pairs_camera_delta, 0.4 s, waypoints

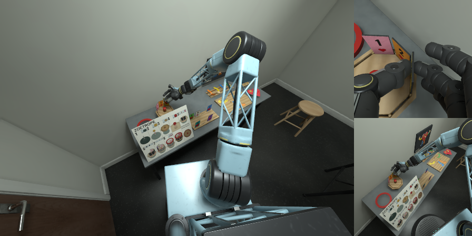R -99 -173 1078, -72 25 64, 25 -78 58, 0, tips 0 -12 176, 30 26 178, 0 9 177, -30 26 178. Camera 916, 0 -59 -81

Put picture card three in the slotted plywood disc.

position x=-5 y=+1 z=+3 rotation rx=+0.0 ry=-0.9 rz=-1.2 thumb thumb_x=+0 thumb_y=+10 thumb_z=-4 index index_x=+0 index_y=+0 index_z=+0 middle middle_x=+0 middle_y=-16 middle_z=-8 ring ring_x=+0 ring_y=+0 ring_z=+0
